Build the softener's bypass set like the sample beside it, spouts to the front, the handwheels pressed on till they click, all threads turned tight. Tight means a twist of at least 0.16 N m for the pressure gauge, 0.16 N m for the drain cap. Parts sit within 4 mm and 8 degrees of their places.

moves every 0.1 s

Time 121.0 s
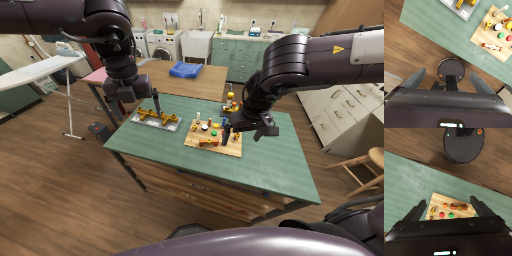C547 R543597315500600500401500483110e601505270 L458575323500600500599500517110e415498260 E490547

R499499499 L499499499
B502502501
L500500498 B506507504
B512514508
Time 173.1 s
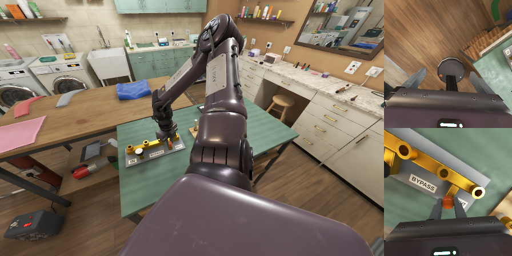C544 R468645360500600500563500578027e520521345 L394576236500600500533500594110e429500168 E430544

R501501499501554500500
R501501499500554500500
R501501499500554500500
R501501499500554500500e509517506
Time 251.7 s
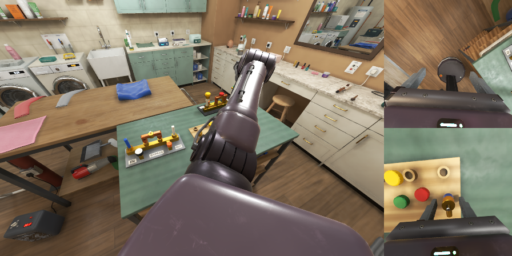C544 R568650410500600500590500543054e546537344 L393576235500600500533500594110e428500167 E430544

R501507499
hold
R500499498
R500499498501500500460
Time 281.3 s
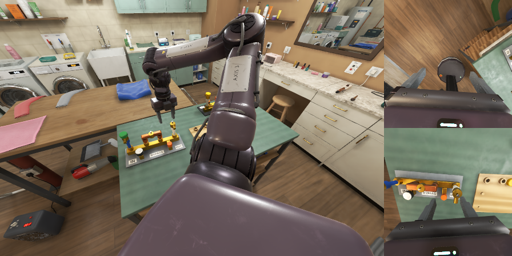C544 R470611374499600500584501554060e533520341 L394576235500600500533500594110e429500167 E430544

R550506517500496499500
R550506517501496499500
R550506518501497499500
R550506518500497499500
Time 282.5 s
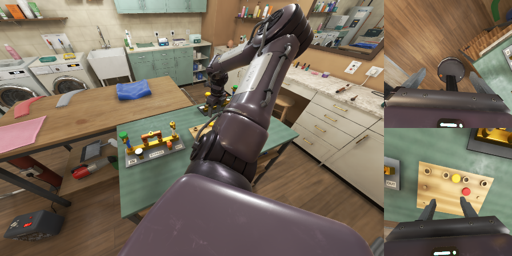C544 R535622400500600500574500568060e550517331 L393576235500600500533500594110e428500167 E430544

R542522515500497500500
R538530513500497500500
R529538510501496500500
R519542506501496500500
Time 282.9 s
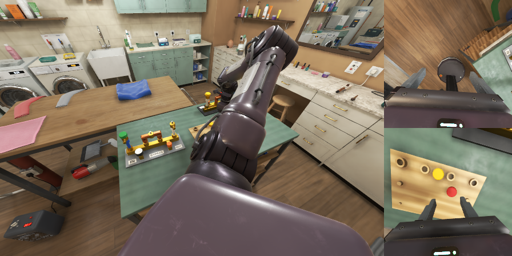C544 R549635405500600499570501571060e550525337 L393576235500600500533500594110e428500167 E430544

R510536502501497500500
R504526500501497500500
R501513499
hold
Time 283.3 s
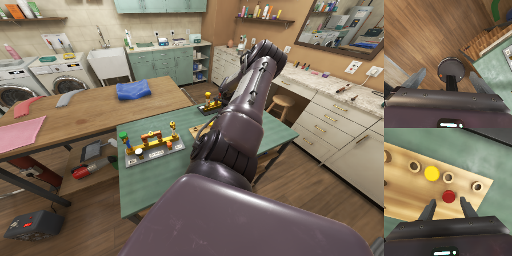C544 R551647406500600500567500574060e549532340 L393576235500600500533500594110e428500167 E430544

hold
hold
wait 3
R500499499
hold
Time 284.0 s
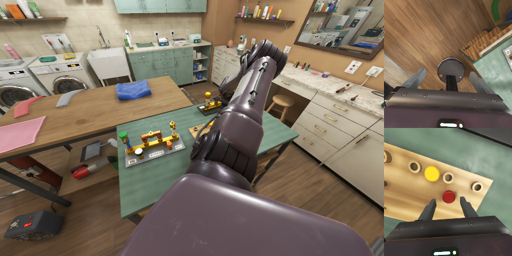C544 R551647406500600500567500574060e549532341 L393576235500600500533500594110e428500167 E430544

R501499499
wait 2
R501507500
R501515501
R500516500
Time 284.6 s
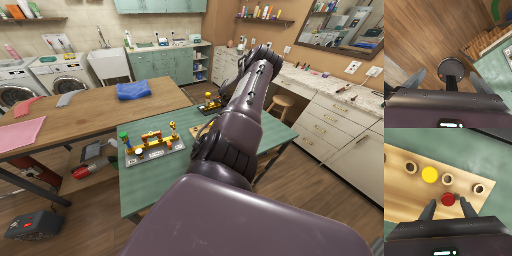C544 R551650407499600500567500574060e549535342 L393576235500600500533500594110e428500167 E430544

R501513499
R501507499
hold
R501498498
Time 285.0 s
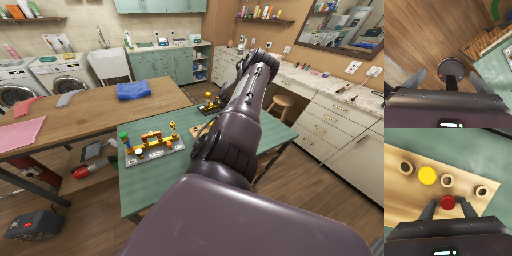C544 R551654407500600500567500574060e548538343 L393576235500600500533500594110e428500167 E430544

R501498498500500500460
R501499499500500500460
R501500499500500500460
R500499499500500500460
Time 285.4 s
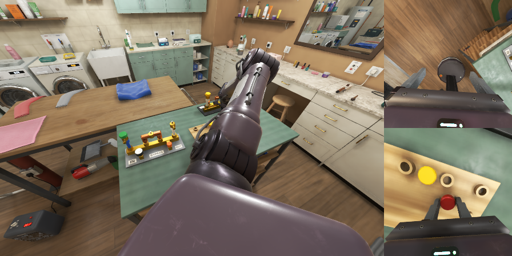C544 R552654407500600500567500574035e548538343 L393576235500600500533500594110e428500167 E430544

R500499499500500500460
hold
R501499498
hold
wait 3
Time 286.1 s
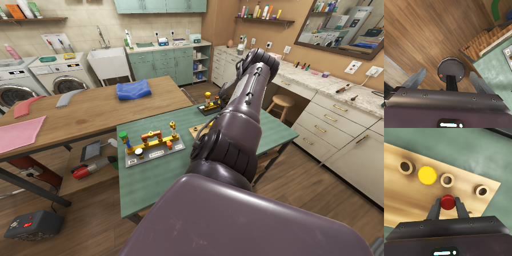C544 R551654407500600500567500574035e548538343 L393576235500600500533500594110e428500167 E430544

R500489499
R499477498
R494468496
R486463493500499500500e503479489
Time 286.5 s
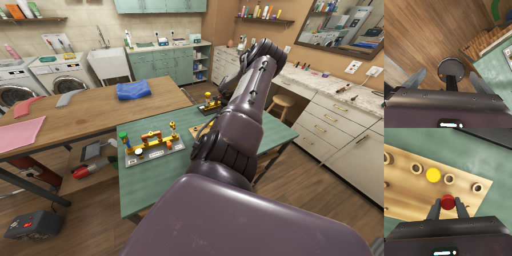C544 R550646406500600500567500574035e549532340 L393576235500600500533500594110e428500167 E430544

R474464488500496500500e502478488
R464468484500492500500
R458474482500490500500
R456478482499489500500
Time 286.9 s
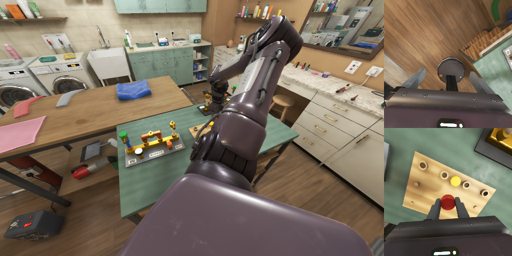C544 R533631399500600500557500582035e549521335 L393576235500600500533500594110e428500167 E430544

R455481481499489500500
R454483481500490500500
R454484480500490501500
R455483480500490501500
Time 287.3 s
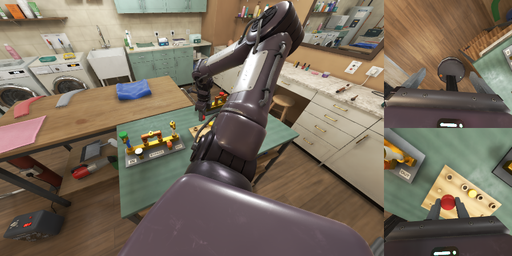C544 R512623391500600500543500590035e546516333 L393576235500600500533500594110e429500167 E430544

R455483480500490500500
R454483480500490500500e489499506
R454484481499490500500
R454484481499490501500
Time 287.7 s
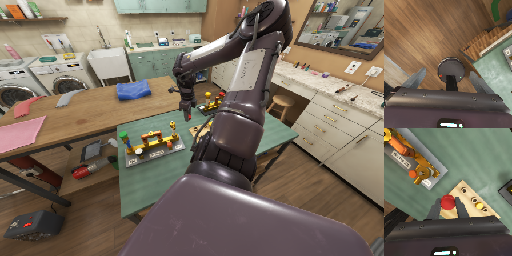C544 R492617383500600500529500596035e542514334 L393576235500600500533500594110e428500167 E430544

R454484480500490501500
R454483480500490500500
R454483480500490500500
R454484480500489501500
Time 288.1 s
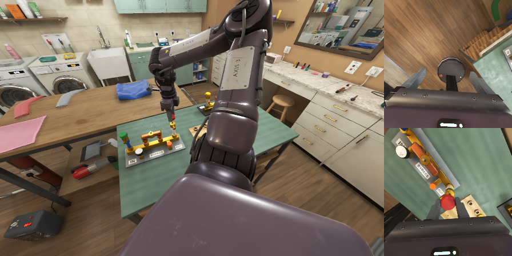C544 R471610375500600500513500599035e533513337 L393576235500600500533500594110e429500167 E430544

R454485480500489501500
R454488480500490500500
R455497481500490500500
R458507482500490501500
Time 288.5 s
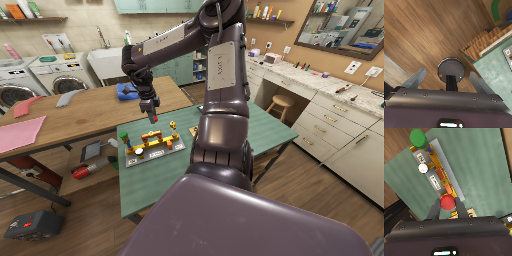C544 R450607367501600500497500600035e518510338 L394576236500600500533500594110e429500167 E430544

R472515488500490501500
R488518494500490501500
R497511498
R501503499
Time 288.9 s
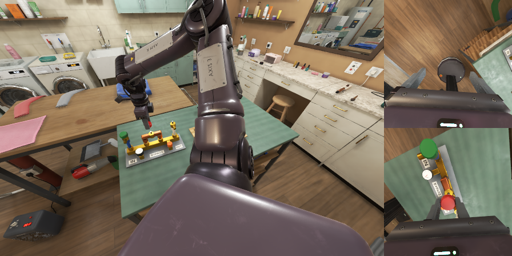C544 R445613364500600500486500599035e511512339 L394576236500600500533500594110e429500167 E430544

hold
hold
hold
hold
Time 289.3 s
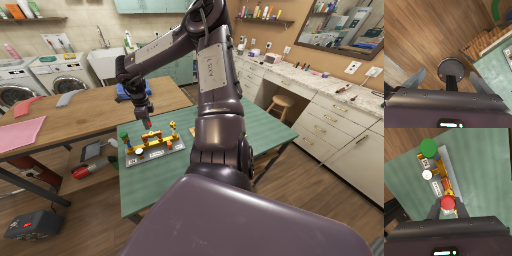C544 R445613364500600500486500599035e511512339 L394576235500600500533500594110e429500167 E430544

R501509500
R502520500
R502523500
R501520500
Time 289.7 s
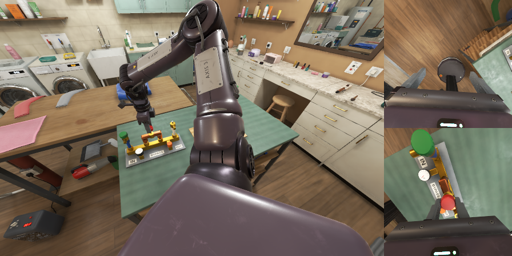C544 R445622365500600500486500599035e509515341 L394576236500600500533500594110e429500167 E430544

R501514499
R501509498
R501504498
hold
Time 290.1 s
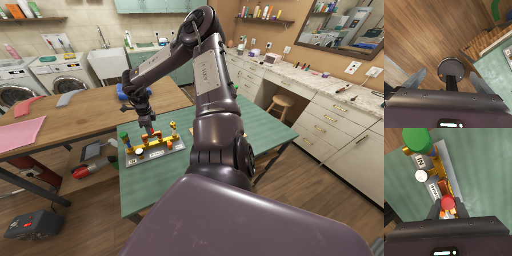C544 R445626365500600500486500599035e508517342 L394576235500600500533500594110e429500167 E430544

hold
hold
hold
hold
R501498498
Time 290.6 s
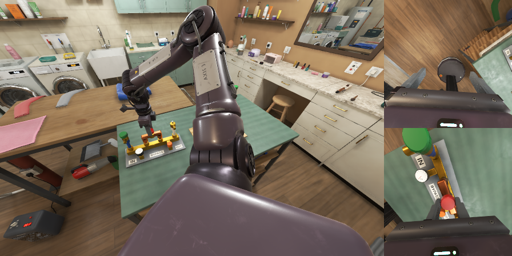C544 R445626365500600500486500599035e508517342 L394576235500600500533500594110e429500167 E430544

hold
hold
hold
R501504499
R501509499
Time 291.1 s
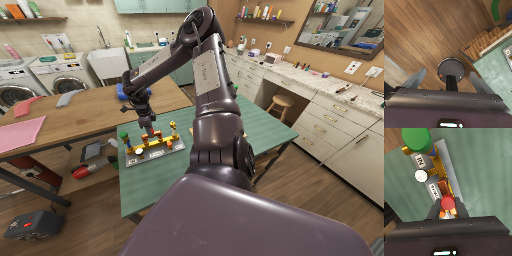C544 R445627365500600500486500599035e507517342 L394576236500600500533500594110e429500167 E430544

R501511499
R502513498
R501513499
R501512499
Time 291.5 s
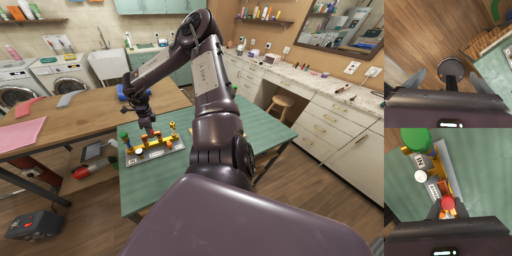C543 R444627366499600501486499599035e505518344 L393577236500600500533500594110e428500169 E430544

R502507499
R502501499
R502496499
R502491498
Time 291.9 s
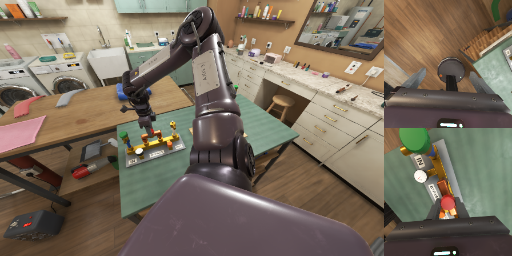C544 R445627365500600500486500599035e507517342 L393577236500600500533500594110e429500168 E430544

R502491497
hold
hold
R500498500
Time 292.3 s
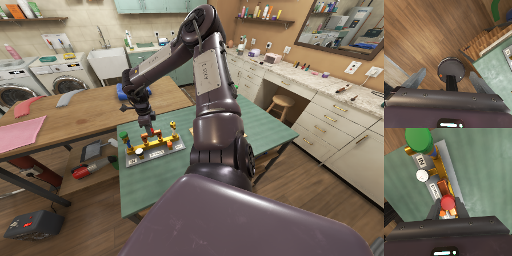C544 R445625365500600500486500599035e508517342 L394576235500600500533500594110e429500167 E430544

R500499500
R500501499
R501503499
R501504499
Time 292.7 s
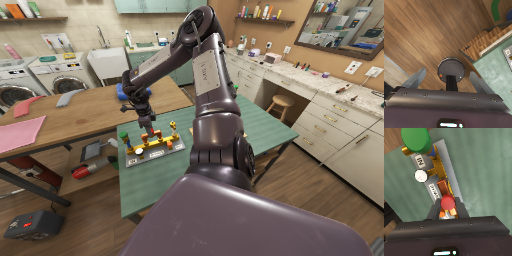C544 R445626365500600500486500599035e508517342 L394576235500600500533500594110e429500167 E430544

R500503499500499500521
R500501499
hold
hold
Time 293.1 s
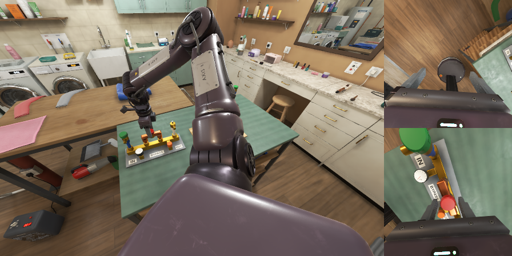C544 R445627365500600500485500599051e507518342 L394576235500600500533500594110e429500167 E430544

hold
hold
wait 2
R501489499
R502478499
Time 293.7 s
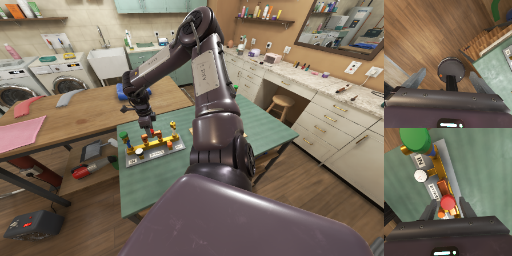C544 R445626365500600500485500599056e507517342 L394576235500600500533500594110e429500167 E430544

R508468502
R518465507500501500504
R532473514500502500500
R543486520500503500500
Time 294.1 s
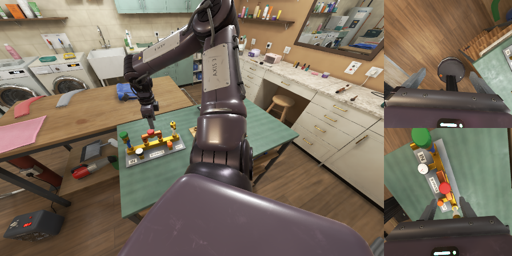C544 R452613369500600500487500599060e517512339 L394576236500600500533500594110e429500167 E430544

R548495524500503500500
R549500524500503499500
R549503523500503499500
R548504523501503500500
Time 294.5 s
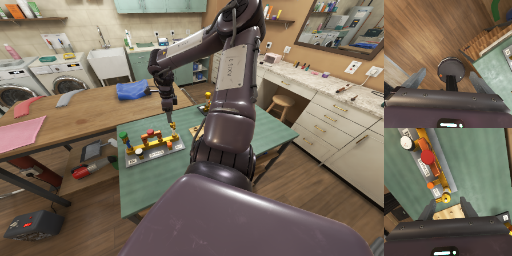C544 R473613380500600499492501600060e530512337 L394576235500600500533500594110e429500167 E430544

R548504523501503500500
R549504523500503499500
R549504523500503499500
R549504523501503500500
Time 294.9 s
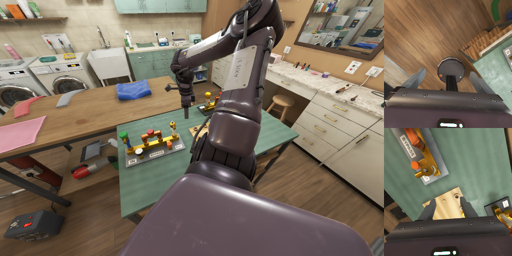C544 R495615391500600499496501600060e537513335 L393576235500600500533500594110e429500167 E430544

R549505523501503500500
R549506523500503500500
R547510523500503500500
R544517521501503499500
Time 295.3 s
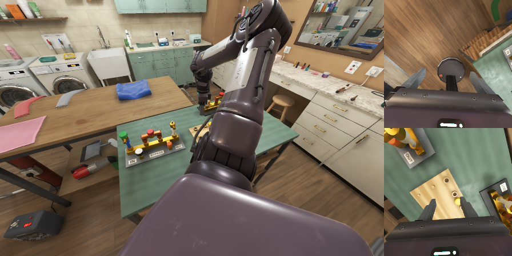C544 R516618402499600499501501600060e540515335 L393576235500600500533500594110e428500167 E430544

R540527519501503499500
R534535516500503500500
R525543511500503500500
R516545506501503500500
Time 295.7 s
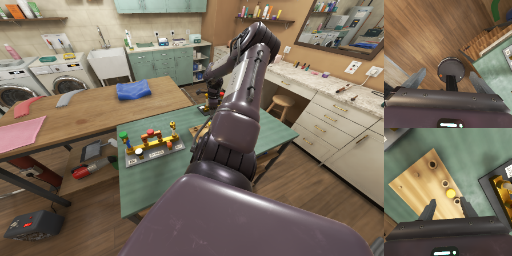C544 R531634410500600499505501600060e541526342 L393576235500600500533500594110e428500167 E430544

R508538502501504500500
R503527500
R501514499501502500500
hold
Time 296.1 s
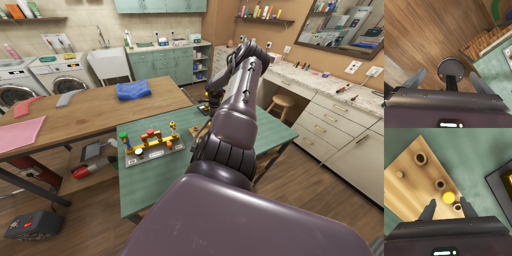C544 R533647411500600500510500600060e541534345 L393576235500600500533500594110e428500167 E430544

R500499498500500500500
hold
hold
R501507500
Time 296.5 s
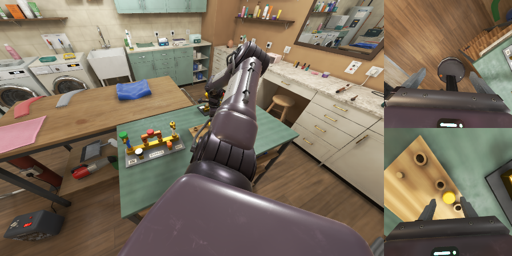C544 R533647411500600500510500600060e541534345 L393576235500600500533500594110e428500167 E430544

R502514501
R501516501
R501513500
R501506498
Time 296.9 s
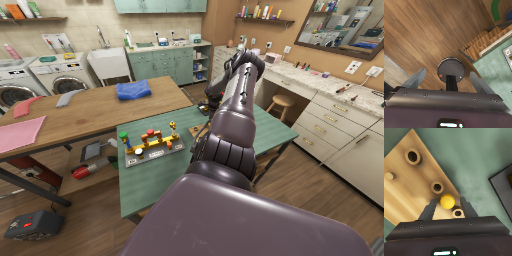C544 R533654411500600499510501600060e540539347 L393576235500600500533500594110e428500167 E430544

hold
R500498499
R500499499501500500460
R500499498500500500460
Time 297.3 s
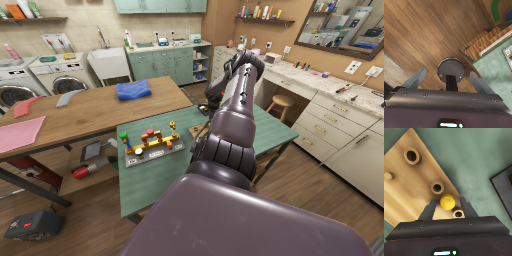C544 R533654411500600500510500600060e540539347 L393576235500600500533500594110e428500167 E430544

R501499499500500500460
hold
R501499498500500500460
R500498498500500500464
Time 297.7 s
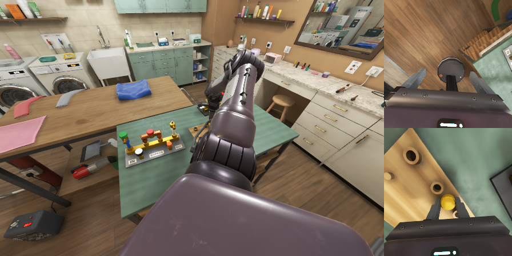C544 R533654411500600500510500600035e540539347 L393576235500600500533500594110e428500167 E430544

hold
hold
hold
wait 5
R501489498
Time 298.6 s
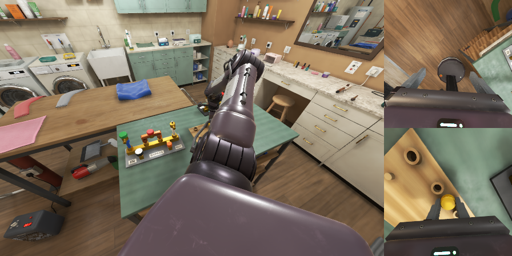C544 R533654411500600499510501600035e540539347 L393576235500600500533500594110e428500167 E430544

R500479498
R493470494
R485465489500501500500e504479491
R475464484500504500500
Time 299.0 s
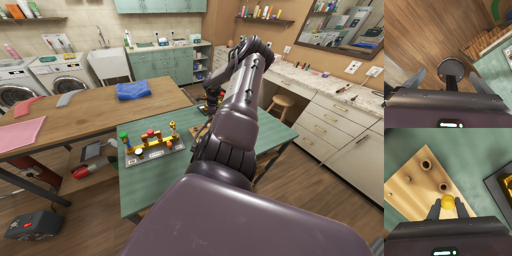C544 R528641408500600500511500599035e542531344 L393576235500600500533500594110e428500167 E430544

R467467479500508500500
R464471477500510500500
R462473477499510500500
R461475476499510500500
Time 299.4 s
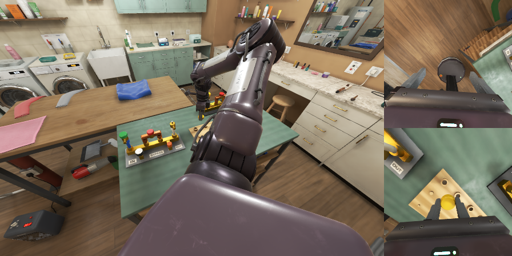C544 R514629400500600500524500597035e543522339 L393577235500600500533500594110e428500167 E430544

R460476475500511500500
R461475475500511500500
R461475475500510501500
R461476476500510501500
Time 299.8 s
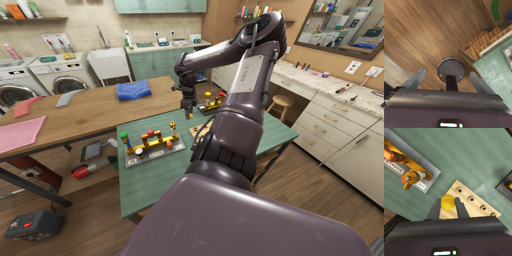C544 R494617388500600501541500591035e543519337 L393577235500600500533500594110e428500167 E430544

R461476476499510500500
R461477476499510500500
R463478477500510500500e482492502
R471482481500510500500e482490500
